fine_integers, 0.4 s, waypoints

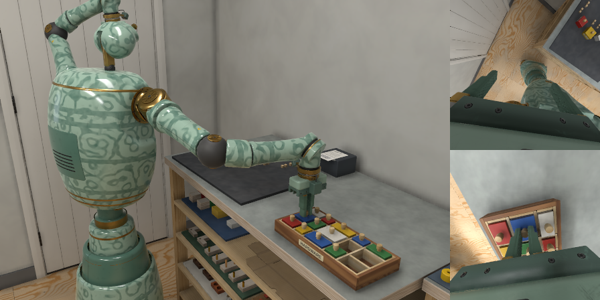R 220 -721 65, -2 -1 -100, 94 -35 -1, 14. L 287 239 485, 10 0 -100, 0 -100 0, 110. Base. Camera -803 -1235 680, 73 59 -34, 63 -78 -1
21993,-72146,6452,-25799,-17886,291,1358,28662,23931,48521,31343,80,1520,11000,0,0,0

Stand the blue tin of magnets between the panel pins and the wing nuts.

21960,-72171,6294,-25798,-17889,286,2558,28668,23966,48513,31341,80,1518,11000,-15,-17,3
